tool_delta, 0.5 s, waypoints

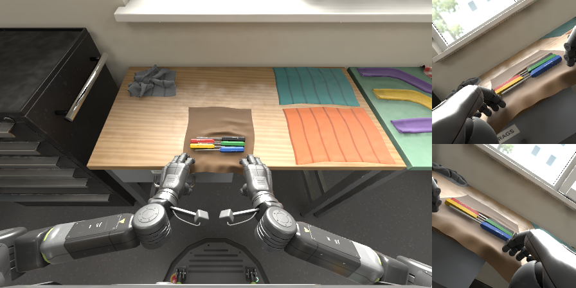R 87 564 258, -14 89 44, 4 -44 90, 76, tips 15 3 124, 21 93 125, 4 94 125, -12 92 121, -28 93 108. L -83 565 261, 17 89 42, -4 44 -90, 80, tips 15 0 124, 21 -93 125, 4 -96 125, -13 -93 121, -28 -94 107. Base. Head 0 52. Camera 1338, 0 83 56, 100 0 0

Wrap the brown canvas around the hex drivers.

R499504507484500498485t500507500i500491500m500492500r500492500l500494502 L499495507516500502483t500491500i500508500m500509500r500508501l500506502 E499500
